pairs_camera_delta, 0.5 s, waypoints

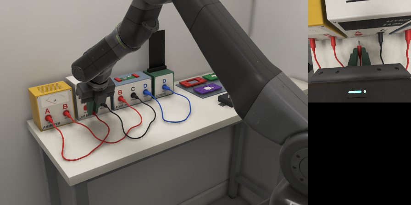R -203 25 1105, -23 68 69, 82 -24 52, 10. Camera 535, 0 -91 -42

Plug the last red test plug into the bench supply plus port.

position x=-6 y=-4 z=+9 grip=-10
